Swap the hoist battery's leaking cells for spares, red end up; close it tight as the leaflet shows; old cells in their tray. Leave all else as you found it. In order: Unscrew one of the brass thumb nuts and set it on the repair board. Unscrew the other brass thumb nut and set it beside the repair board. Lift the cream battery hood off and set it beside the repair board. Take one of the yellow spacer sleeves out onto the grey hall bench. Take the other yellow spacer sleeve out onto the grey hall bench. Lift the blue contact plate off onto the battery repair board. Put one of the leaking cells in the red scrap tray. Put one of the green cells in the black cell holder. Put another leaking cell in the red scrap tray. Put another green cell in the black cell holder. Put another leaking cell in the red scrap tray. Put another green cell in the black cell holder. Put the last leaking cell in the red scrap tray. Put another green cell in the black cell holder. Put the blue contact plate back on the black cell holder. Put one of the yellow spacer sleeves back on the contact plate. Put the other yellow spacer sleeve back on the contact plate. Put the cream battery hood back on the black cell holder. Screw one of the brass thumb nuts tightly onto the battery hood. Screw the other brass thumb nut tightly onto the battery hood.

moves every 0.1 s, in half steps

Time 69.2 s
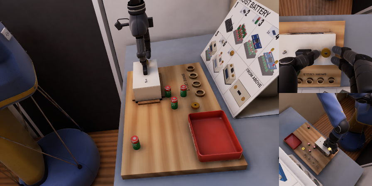C539 R490596416500600500516500599030t500473676i515525678m485525678e451472322

R497500500500592500500
R496502502500592500500t500504500i500495500m500495500
R495502503500594500500
R495502503500592500500i500495500m500495500e509524492
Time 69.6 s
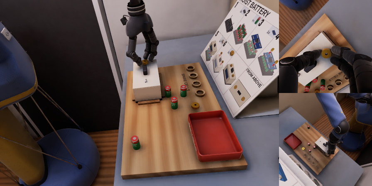C539 R490597416500600499577501564024t500476676i515522678m485522678e452474322

R496504502500578500500t500504500i500495500m500495500
R497506500500560500500t500504500i500496500m500496500
R496500502501514498500
R496498502501466498500t500501499m500498499
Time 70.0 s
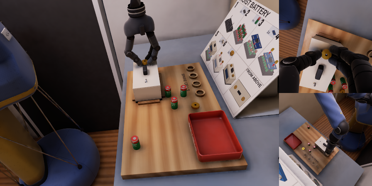C539 R490599416500600500596500530016t500480676i515518678m485518678e453477321

R497498500500432500500t500504498i500496498m500496498e488468514
R498498499500414500500t500507497i500494497m500493497
R498496499500408500500i500494498
R500496500500406500500t500507497
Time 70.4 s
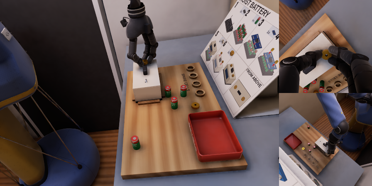C539 R490599416499600500562500578014t500481675i515516677m485517677e450471323

R500496500500408500500t500507498
R500496500500408500500
R500496500498408499500
R500496503498406499500e500496503
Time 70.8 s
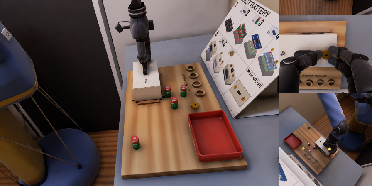C539 R491599416499600500497500600013t500481676i515516677m485517677e449467326

R500496503500408500500e504510495
R502496501500410500500
R500496503500408500500
R499496504500404500500
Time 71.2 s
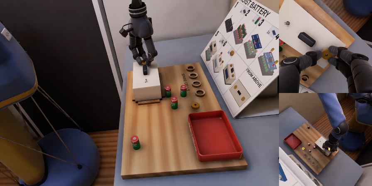C539 R491599416499600500434500575013t500481676i515516677m485517677e449466327

R499496504500402500500
R499496504501404498500
R499496504501404498500e499494504
R498496506500402500500
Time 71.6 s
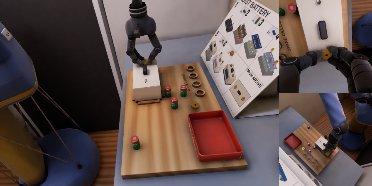C539 R491599416499600500401499511013t500481676i515516677m485517677e448463329

R498496506500402500500
R498496506501404498500
R496496505501404498500
R496496505500402500500
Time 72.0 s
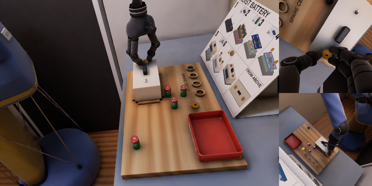C539 R491599417500600500419500441013t500481676i515517678m485517677e446458332

R495496506500402500500
R493496505500402500500e496492507
R496500502501404498500i500493497e497496503
R494500500503402500500
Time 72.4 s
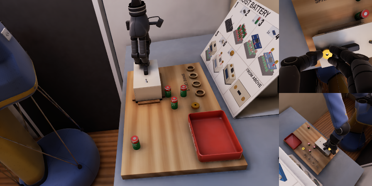C539 R491598417500600499480499402013t500482675i515518678m485517677e445454336

R494498500502402501500
R494498500502402501500i500492497m500494499
R494498500500404500500
R494498500501404498500i500491497m500495499
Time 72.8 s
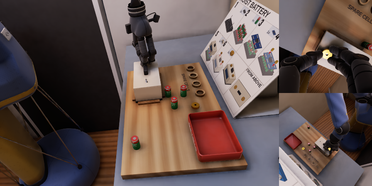C539 R490598417500600499551499414013t500482675i515518678m485516678e443450339

R497498500503402500500i500492497
R497498500502412501500t500502499i500496499m500497499e506516484
R497498500500428500500t500499500i500501500m500499500e514530475
R497498500500454500500t500498500i500502500m500501500
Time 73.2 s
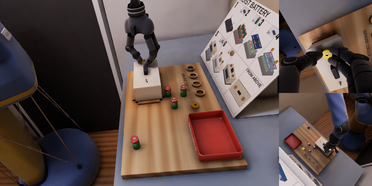C539 R490598417500600499593500463014t500481676i515518678m485517678e443451338

R496498502500482500500t500498500i500504500m500503500
Rt500497500i500504500m500505500
R497498503t500495500i500506500m500508500
Rt500495501i500504500m500508500
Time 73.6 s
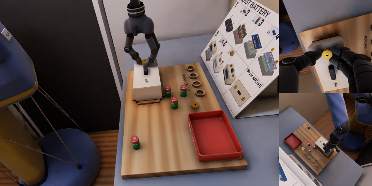C539 R490598417500600499596500470022t500477676i515523678m485522678e443451338

R499496502500514500500t500496501m500507500
R499494502500536500500m500502500
R499492502501560498500m500499500
R499492502501580498500t500499500
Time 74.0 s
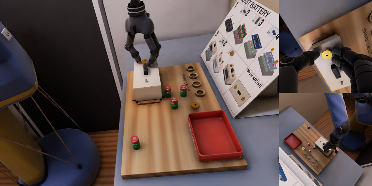C539 R490598417500600500585500447030t500474677i515525678m485527678e443452336

R500490500500590500500
R499490502500592500500
R499490502500594500500e513524482
R499494502500594500500
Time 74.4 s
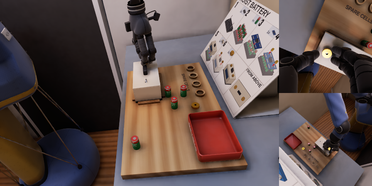C539 R490596417500600500531500405030t500473677i515525678m485525678e444455333

R500496500500594500500
R499496502500594500500
R499496502500594500500
R500498500500594500500
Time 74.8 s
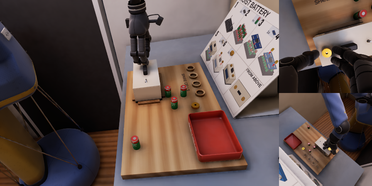C539 R491596417500600500461500408030t500473677i515525678m485525678e446459331

R498498499500594500500
R498498499500594500500e510526485
R498496499500592500500
R497496500500592500500
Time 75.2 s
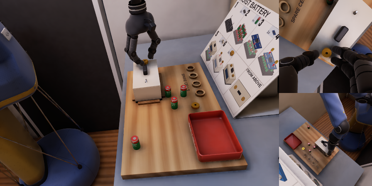C539 R491596417500600500410500456030t500473677i515525678m485525678e447463328

R497496500500594500500
R497498500500594500500
R498496499500594500500e510524488
R497496497499594502500
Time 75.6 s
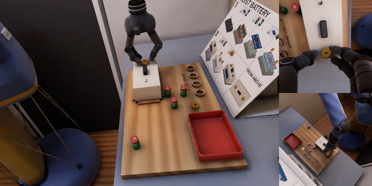C539 R491596417500600500403500525030t500473677i515525678m485525678e448466325

R496498499500594500500
R496498499500594500500
R496496499500594500500e508522488
R497496500500596500500
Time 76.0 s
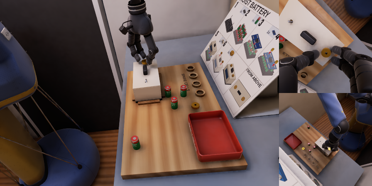C539 R491596416500600500444500583030t500473677i515525678m485525678e449469323

R496500502500594500500
R494502500500594500500
R494502500500592500500t500505500i500495500m500496500e508522491
R494502500500594500500
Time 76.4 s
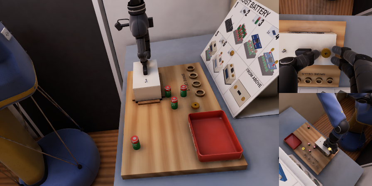C539 R490597416500600500512500599028t500474677i515524678m485525678e451472322

R496504502500590500500t500505500m500496500
R496504502500576500500t500505500i500495500m500496500
R496502502500552500500m500496500
R497500500500504500500t500501500i500499500m500501500e504514493
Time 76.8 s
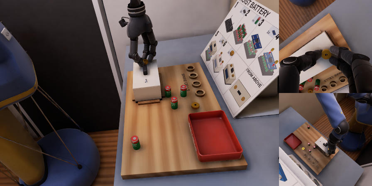C539 R490598416500600499563501578018t500479677i515519678m485520678e452474322

R497500500500460500500t500503498i500499499m500499499e498500499
R499500502500428500500t500506497i500497498m500497498e493482508
R499496502500412500500t500507497i500496498
R502494501500406500500i500496499m500496499
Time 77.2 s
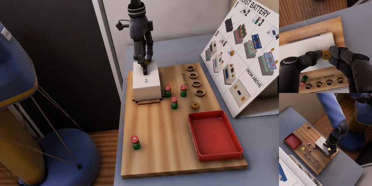C539 R490599416499600499521501598015t500480676i515517677m485518677e451471324

R502496501500406500500i500498500
R500496503501406498500
R500496503501406498500t500507498
R502496504500406500500e500492506
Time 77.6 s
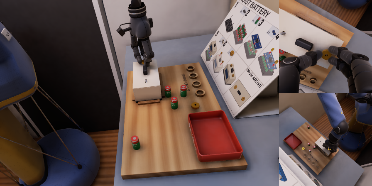C539 R491599416500600500452500588014t500481676i515516677m485518677e449468325

R500496506500406500500i500497499
R500496506500404500500
R499496504501406498500
R499496507501406498500
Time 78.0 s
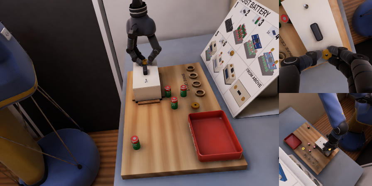C539 R491599416499600500406499535014t500481676i515517677m485518677e448464327

R498496506500406500500
R498496506498406499500e499492510
R496496507501404498500
R495496506501406498500
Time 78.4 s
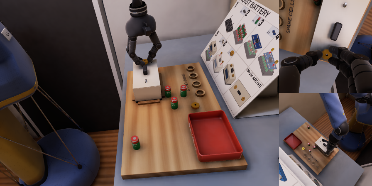C539 R491599417499600500407499464014t500482676i515517677m485518677e447461330

R495496506500404500500
R495496506500402500500
R493496505500400500500
R493496502501402498500
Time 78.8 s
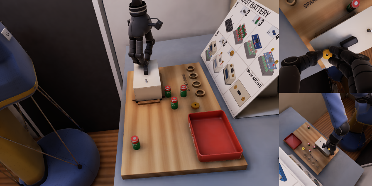C539 R491598417500600499455499411014t500482676i515518678m485519677e446456334

R493498502503402500500
R493498502502402501500
R494496500500404500500
R494496500500406500500
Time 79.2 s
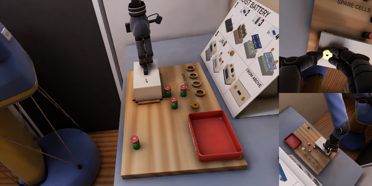C539 R490598418500600500527500404014t500483676i515518677m485519677e444452337

R496498499500406500500e496492505
R496498499500406500500
R496498499502408501500e497496500
R496496499500420500500e511526475
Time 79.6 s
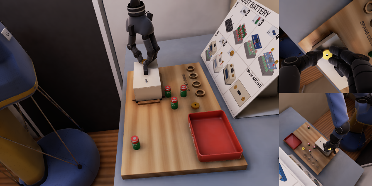C539 R490598417499600500583500445014t500483676i515518677m485519677e442449339

R498496499501440498500e517542462
R498492499500468500500
R497484500500490500500
hold
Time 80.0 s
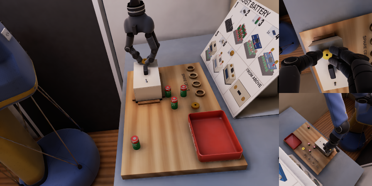C539 R490597417500600500596500471014t500482676i515518677m485519677e443453335

hold
hold
R499496502
hold
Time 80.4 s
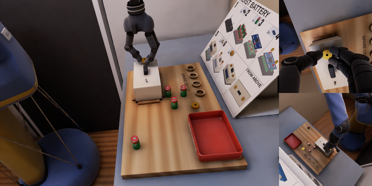C539 R490597417500600500596500470014t500482676i515518677m485519677e443453335

hold
hold
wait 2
R496482502
R496468505500506500500
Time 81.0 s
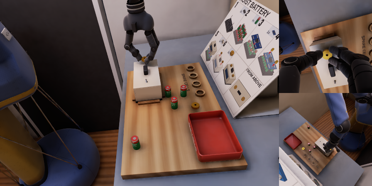C539 R490594417500600500595500470014t500482676i515518677m485519677e442452334

R497470516500534500500e503502500
R495482530500562500500e520516504
R497496540500578500500e548556491
R496504541500586500500e558578485
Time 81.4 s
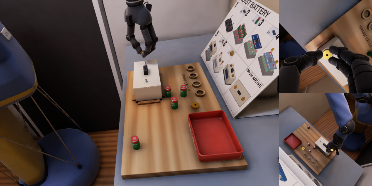C539 R490592424500600500571500429014t500482676i515518677m485519677e446456334

R496512539500588500500e547554504
R496512541500588500500e536526526
R493516544500588500500e533518532
R493528544500588500500e535524533
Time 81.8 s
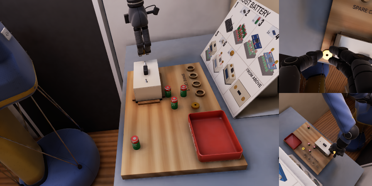C539 R489596433499600499511499401014t500482676i515518677m485519677e455463338

R496538541500588500500e538530533
R497544540501586498500t500504498i500495498m500496499
R496544541501586498500
R493546542503588500500
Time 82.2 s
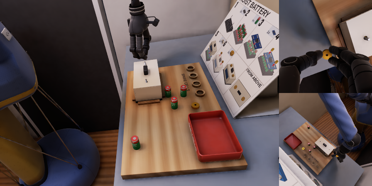C539 R489606442500600499448499415014t500482676i515517677m485518677e463469348

R493544542503588500500e538540533
R494548537500582500500e539544534
R496552529500558500500
R497550516501532498500t500503499i500497499m500498499
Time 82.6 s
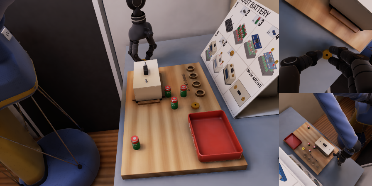C539 R489618449499600499413499451014t500482676i515517677m485518677e470476356

R496538507501516498500t500501500i500499500m500499500
R496524502t500499500i500501500m500501500
R497510500t500498500i500503500m500503500
Rt500496500i500504500m500504500
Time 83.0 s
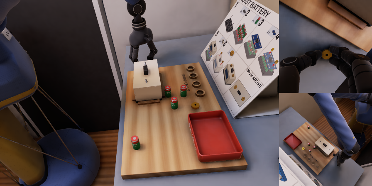C539 R489623449500600499411499455018t500480676i515519677m485520677e473479359

hold
Rt500497500i500503500
Rt500498500m500502500
Rt500498500i500502500
R497490500i500502501m500502501
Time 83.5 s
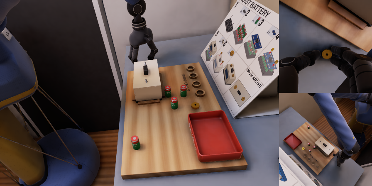C539 R489623449500600499411499455025t500476676i515523677m485523677e473479358

R498464499t500498501
R498436490500502500500
R498410466500508500500e465474440
R502400443500516500500e456478417
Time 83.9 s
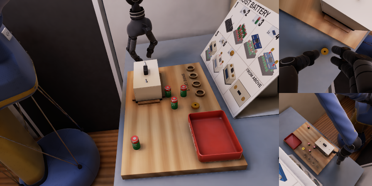C539 R489608444500600500409500459028t500474677i515524678m485525678e467474351

R503402426500520500500e450482409
R502412415499524502500e447490406
R503434399497530500500e449510400
R505456385497532500500e450530393
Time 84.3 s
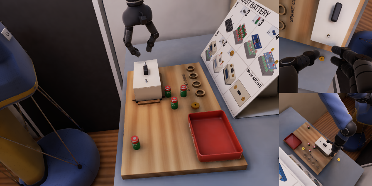C539 R490591424500600501403500478028t500474677i515524678m485525678e455473328

R506476383497532500500e456544395
R505490393496530502500e461544411
R501498419496524502500e466518444
R499502449497514500500e473496474
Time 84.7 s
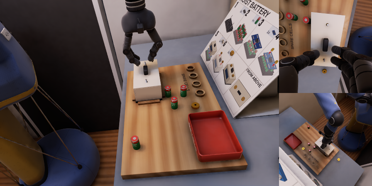C539 R491590404499600501400499497028t500474677i515524678m485525678e445481309

R497500479496506499500
R497498495
hold
hold
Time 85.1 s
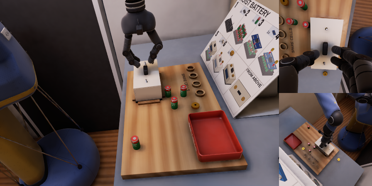C539 R491590402500600500400500498028t500474677i515524678m485525678e443479308

hold
R498508499e500502500
R498520499e499496504
R498524499e501490508
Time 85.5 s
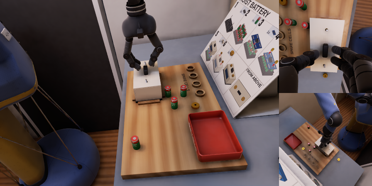C539 R491594402499600499400499498028t500474677i515524678m485525678e443478309

R497524500e503496505
R496522502
R497518500
R497508500
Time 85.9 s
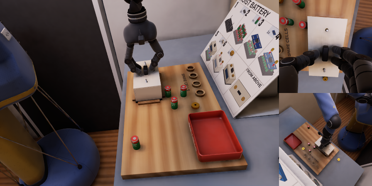C539 R491598402499600499400499498028t500474677i515524678m485525678e444477310

hold
hold
Rt500505500i500495500m500495500
Rt500506500m500494500
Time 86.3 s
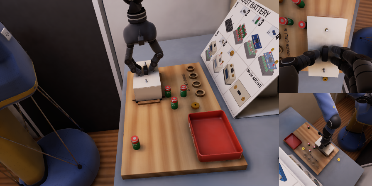C539 R491598402500600500400500498024t500476677i515522678m485523678e444477310

Rt500506500i500495500
Rt500506500i500494500m500494500
Rt500506500i500495500m500494500
R497498500t500501500i500494500m500494500
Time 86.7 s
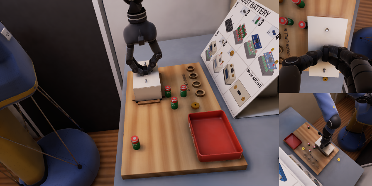C539 R491598402500600500400500498013t500481678i515517679m485517679e444477310

Rt500505498i500496499m500496499
Rt500514494i500490496m500490496
Rt500523489i500485493m500485493
Rt500525488i500482492m500482492
Rt500525488i500482492m500482492
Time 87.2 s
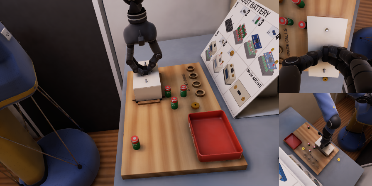C539 R491599402500600500400500498010t500483676i515515678m485515678e444477310

hold
hold
R499476502
R499452502e479466506
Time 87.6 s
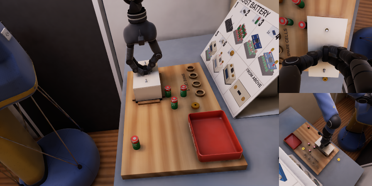C539 R491597402499600500400499498010t500483676i515515678m485515678e444477310

R497426503e464440511
R497410497
R501418474
R506438447e453478472
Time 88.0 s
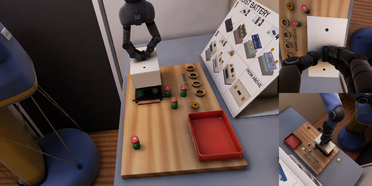C539 R491581400500600500400500498010t500483676i515515678m485515678e435466310

R513466418e436460479
R514486401e434466475
R514494393e445498460
R516496390e449496467
